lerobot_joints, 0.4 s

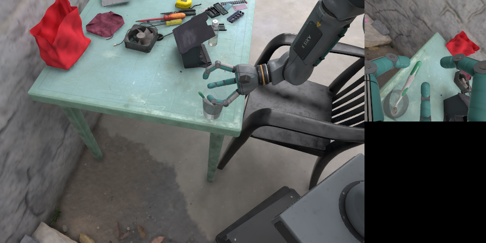R joints 13 49 123 84 82 -116, 579 114 182, 51 80 -32, 86 -48 18, 55, tips 0 -36 137, 31 18 137, -30 18 137. Torso joints 492. Camera 194 447 796, 45 -28 -85, -54 -84 -1
{"j1.pos": 12.5, "j2.pos": 48.8, "j3.pos": 123.3, "j4.pos": 84.1, "j5.pos": 81.6, "j6.pos": -116.2, "grip.pos": 39, "thumb_x.pos": 0.0, "thumb_y.pos": -35.9, "thumb_z.pos": 137.3, "index_x.pos": 30.6, "index_y.pos": 18.0, "index_z.pos": 137.0, "middle_x.pos": -30.5, "middle_y.pos": 18.3, "middle_z.pos": 137.5, "t1.pos": 492.5}

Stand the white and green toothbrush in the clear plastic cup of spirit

{"j1.pos": 18.6, "j2.pos": 41.1, "j3.pos": 126.6, "j4.pos": 76.3, "j5.pos": 81.6, "j6.pos": -111.4, "grip.pos": 40, "thumb_x.pos": 0.0, "thumb_y.pos": -36.1, "thumb_z.pos": 137.3, "index_x.pos": 30.3, "index_y.pos": 18.4, "index_z.pos": 137.0, "middle_x.pos": -30.9, "middle_y.pos": 18.5, "middle_z.pos": 137.6, "t1.pos": 492.4}
